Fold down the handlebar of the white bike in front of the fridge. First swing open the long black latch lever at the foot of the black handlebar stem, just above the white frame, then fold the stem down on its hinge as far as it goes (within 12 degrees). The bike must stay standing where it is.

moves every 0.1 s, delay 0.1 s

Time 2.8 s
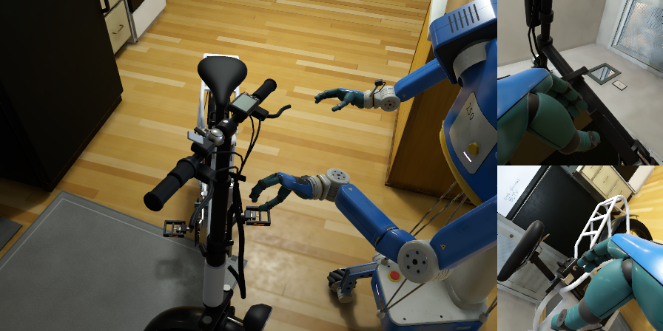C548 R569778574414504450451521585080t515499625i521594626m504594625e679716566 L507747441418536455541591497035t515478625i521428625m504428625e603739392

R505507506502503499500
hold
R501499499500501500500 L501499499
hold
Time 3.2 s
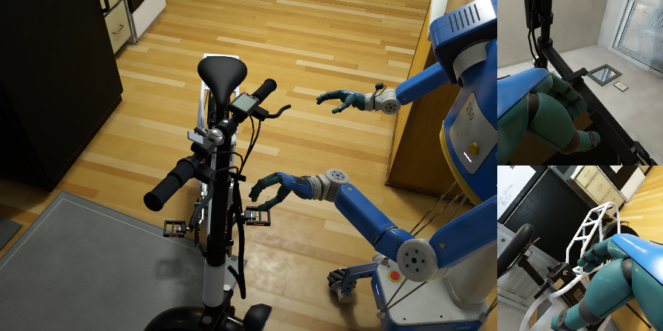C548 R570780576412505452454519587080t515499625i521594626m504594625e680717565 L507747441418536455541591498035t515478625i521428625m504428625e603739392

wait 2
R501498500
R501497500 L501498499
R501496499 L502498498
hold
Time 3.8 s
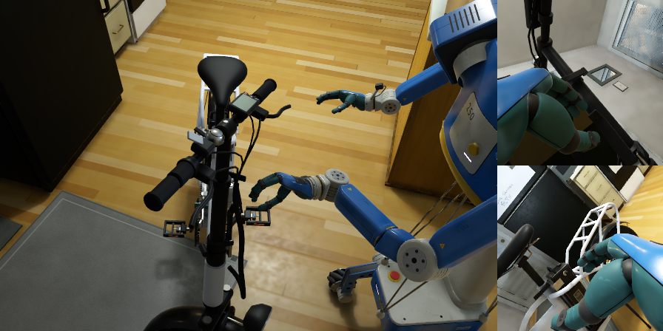C548 R570780576412505453454520587080t515499625i521594626m504594625e680717565 L507747441418536455541591498035t515478625i521428625m504428625e603739392

hold
hold
L495495497
L489492495
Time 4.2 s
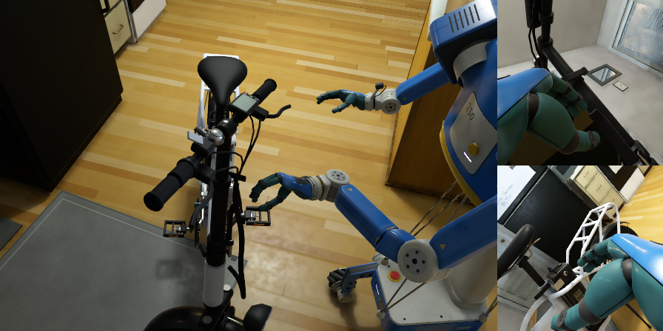C548 R570780576412505453454520587080t515499625i521594626m504594625e680717565 L507747441418536455541591498035t515478625i521428625m504428625e603738392

L483488492
L481487492
L480488491
L481491491
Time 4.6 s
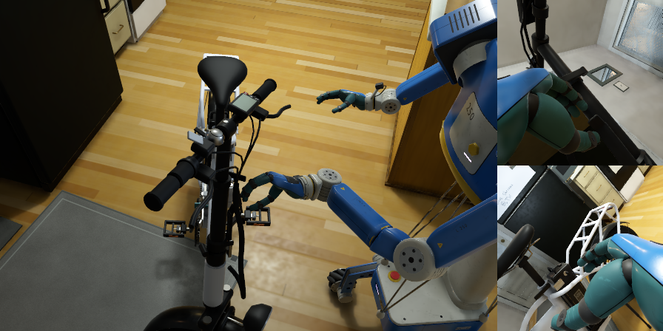C548 R570780576412505453454520587080t515499625i521594626m504594625e680717565 L500743438418536455541591498035t515478625i521428625m504428625e599736391

L484494492
L488496493
L492500495
L496503496
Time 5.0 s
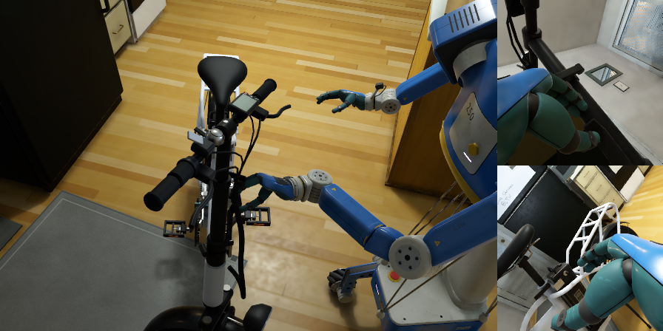C548 R570780576412505453454520587080t515499625i521594626m504594625e680717565 L494742435418536455541591498035t515478625i521428625m504428625e596734391

L498507496
L499509496
L500510496
L500509497
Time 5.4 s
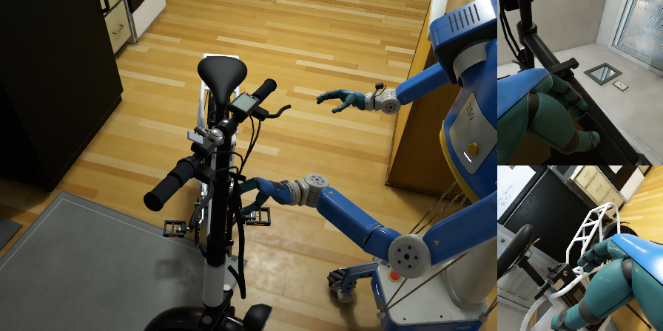C548 R570780576412505453454520587080t515499625i521594626m504594625e680717565 L493745434418536455541591498035t515478625i521428625m504428625e596734392

L501506497
L502503498
L503501499
L504500500
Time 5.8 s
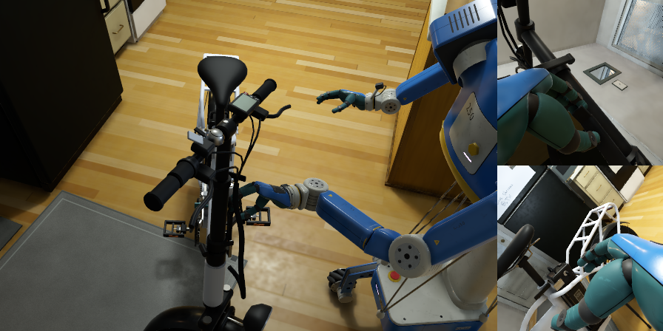C548 R570780576412505453454520587080t515499625i521594626m504594625e680717565 L493748434418536455541591498035t515478625i521427625m504428625e597734392

L506500501
L508500502i500502500m500501500
L511501503i500503500
L513501504i500505500m500504499
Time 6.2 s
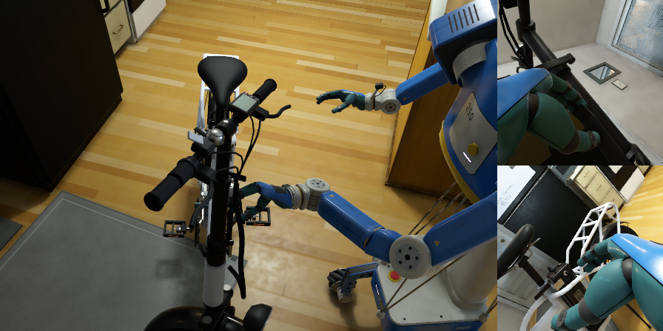C548 R570780576412505453454520587080t515499625i521594626m504594625e680717565 L494748434418536455542591498040t515479625i521423626m504424627e598735392

L515502506
L518503507i499510499m500509498
L522505509i499513498m500511497e506504501
L524507510i499515498m500513496
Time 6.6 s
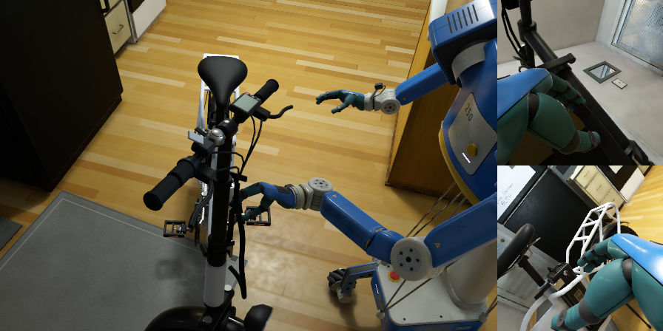C548 R570780576412505453454519587080t515499625i521594626m504594625e680717565 L498749435419537455542591498043t515479625i521420627m504420628e599736392

L525510510i500517497m500515495
L525513509i500516497m500515495
L520512505t500496499i500503499m500503499
L517511504t500502499i500488501m500489502
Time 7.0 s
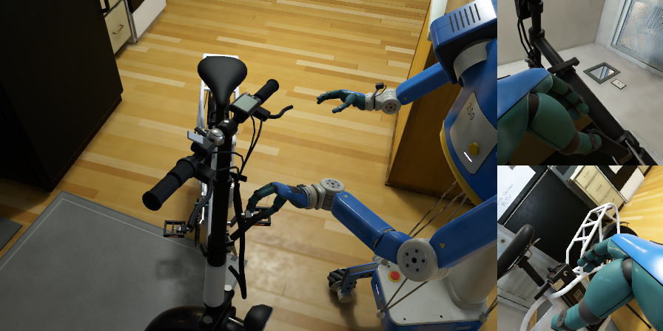C548 R570780576412505453454520587080t515499625i521594626m504594625e680717565 L506754438418536455542591498031t515482625i521436624m504435623e603739392

L516502507502502497500t500516499i500474502m500479503
L515489511505504494500t501528499i500466501m500472503
L515479514507506491500t501527498m500476501
L516476516509506489500t501522495i500488499m500484499
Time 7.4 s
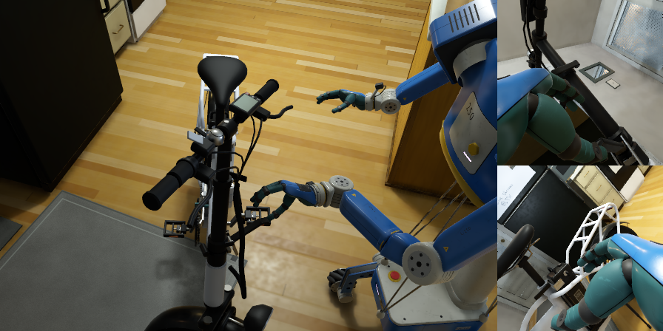C548 R570780576412505453454520587080t515499625i521594626m504594625e680717565 L512753443419544461548588500088t516507624i521401626m504406627e607741390

L517474516511507487500t500505499
L517473516512508486500t499496501
L517472513513508486500t499492503e503502496
L516473511513507486500
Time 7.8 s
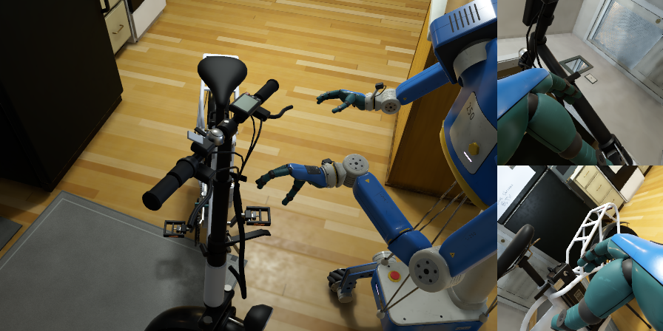C548 R570780576412505453454520587080t515499625i521594626m504594625e680717565 L519744450426564477564577508096t515510623i521399625m504399625e610742388

L515473508514507487500
L514475506515507487500e496497497
L514476502515506487500e491493492
L513477499515505488500e492494493
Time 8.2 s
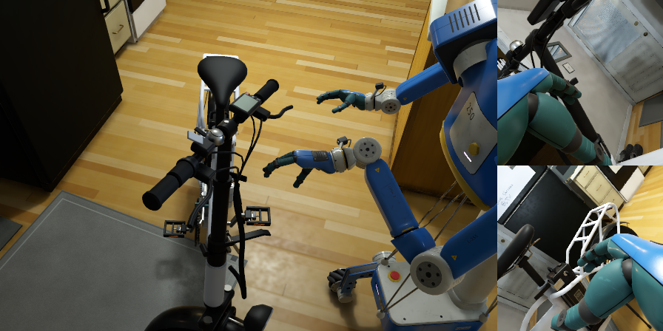C548 R570780576412505453454520587080t515499625i521594626m504594625e680717565 L525735453438579498578561515094t515508624i521399625m504399625e608741387

L512479496516505488500
L512480493517505489500
L512481490517505490500
L512482487518504490500
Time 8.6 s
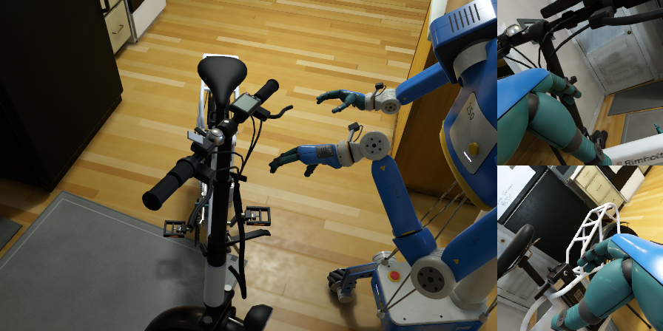C548 R570780576412505453454520587080t515499625i521594626m504594625e680717565 L530727452452585521587544521094t515508624i521399625m504399625e610742385

L511484483518504491500
L511487481518504491500
L511489478519504493500
L511490477519504494500
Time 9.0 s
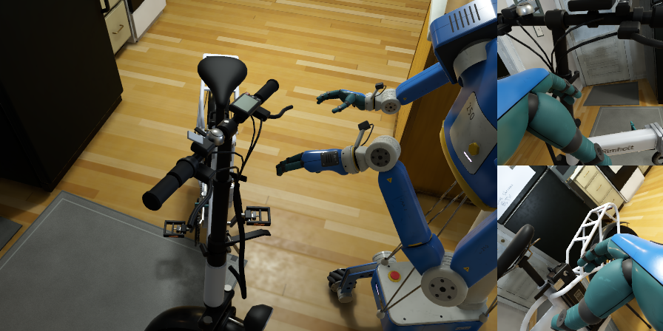C548 R570780576412505453454520587080t515499625i521594626m504594625e680717565 L534722446464582544593527525094t515508624i521399625m504399625e616744382

L512493474520503495500
L513495472520504495500
L514498470520504496500
L515499469520504497500
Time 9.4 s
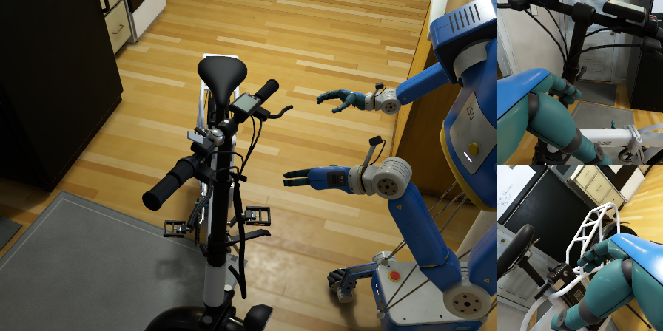C548 R570780576412505453454520587080t515499625i521594626m504594625e680717565 L539720438471571564595516525094t515508624i521399625m504399625e624746377

L516502468520504499500
L517504467520504500500
L518507467520505501500
L519509467520506502500
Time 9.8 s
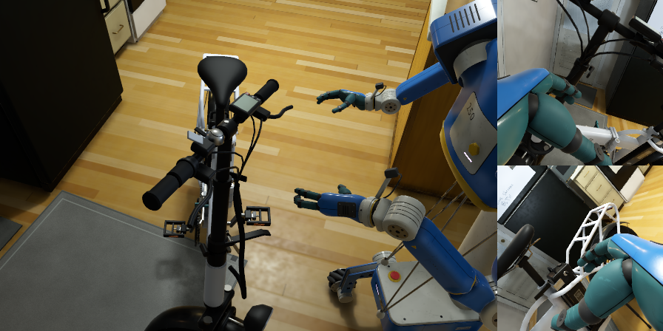C548 R570780576412505453454520587080t515499625i521594626m504594625e680717565 L546721425477549584597507522094t515508624i521399625m504399625e645748368

L521511467520506503500
L522512468520506504500
L523514469520507505500
L524515470519507506500
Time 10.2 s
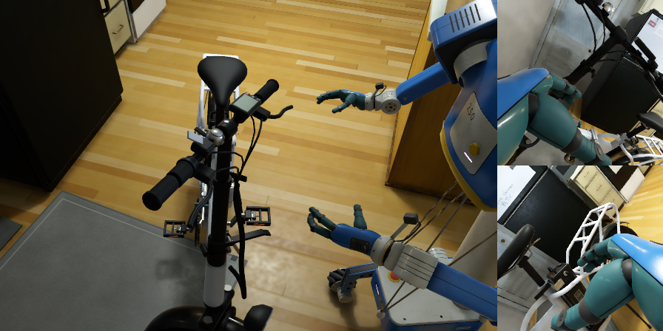C548 R570780576412505453454519587080t515499625i521594626m504594625e680717565 L553724414482527595598506517094t515508624i521399625m504399625e660746364

L523515474517506506500
L520512479514506506500
L514508486510505505500
L509505492506503504500
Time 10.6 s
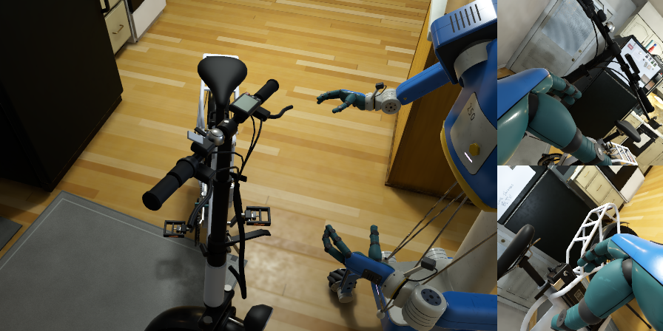C548 R570780576412505453454519587080t515499625i521594626m504594625e680717565 L562729404489504599599512510094t515508624i521399625m504399625e671746369

L505502496
hold
hold
hold
hold
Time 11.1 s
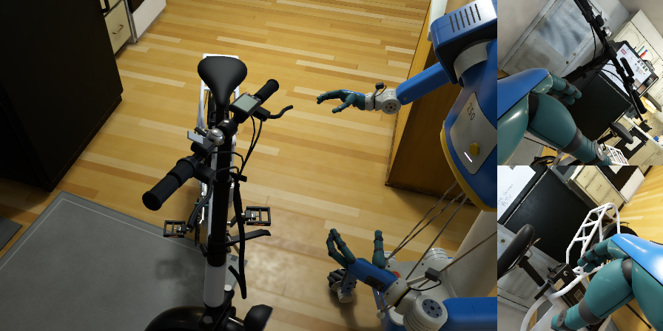C548 R570780576412505453454519587080t515499625i521594626m504594625e680717565 L563730403490501600599513509094t515508624i521399625m504399625e672746370

hold
L500499500
L500500501
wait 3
B503500500
B511499500
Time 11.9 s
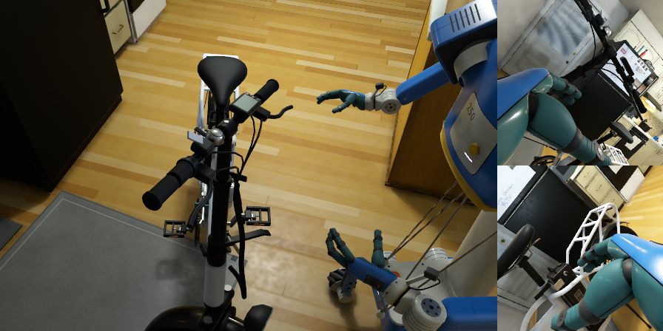C548 R570780576412505453454519587080t515499625i521594626m504594625e679717565 L563730404491502600599513509094t515508624i521399625m504399625e671746370

B522497500
B534495499
B545493499
B554492499
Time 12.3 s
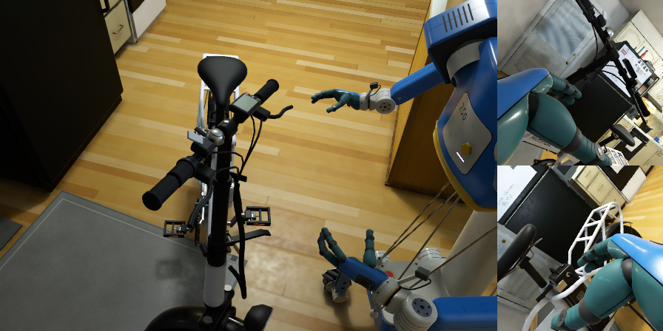C548 R561779576412505453454519587080t515499625i521594626m504594625e667717566 L553730404491501600599514509094t515508624i521399625m504399625e659746371

B561492500
B566491500
B568491499
B568491499
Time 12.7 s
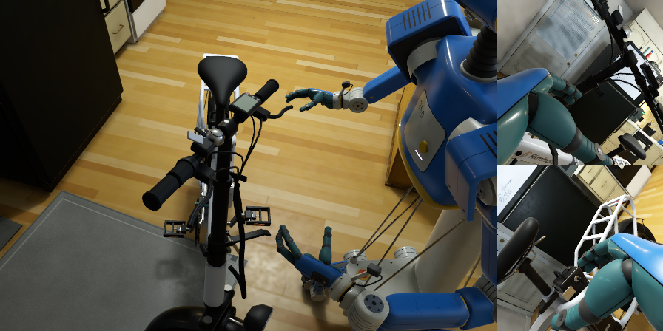C548 R535780578412505453455519587080t515499625i521594626m504594625e641717568 L527730406491501600599513509094t515508624i521399625m504399625e632746373

B567491499
L500499499 B561491499
B556492499
B546494500
